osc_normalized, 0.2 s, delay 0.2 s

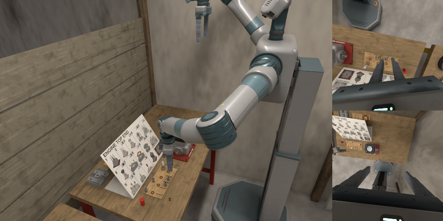R 438 -60 705, 0 0 -100, 0 -100 0, 128. L 428 486 179, 0 -1 -100, -35 94 -1, 28. Base. Camera 63 1199 977, 39 -77 -50, -90 -42 -6

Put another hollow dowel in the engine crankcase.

[0.000, 0.002, 0.000, 0.000, 0.000, 0.000, -1.00, -0.023, 0.081, -0.253, -0.009, 0.000, 0.093, 0.57, 0.000, 0.000, 0.000]
